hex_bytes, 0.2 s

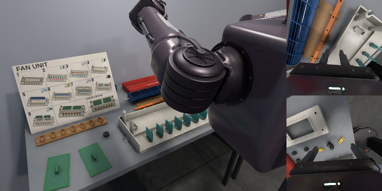R 458 439 892, 0 100 0, 29 0 -96, 110. L 135 490 847, 0 100 0, 81 0 -59, 34. Base. Camera 569, 0 51 86, 100 -1 0

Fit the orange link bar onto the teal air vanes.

7FB7FC8018008008000007C15F08A37F77F4B54B0D800800800
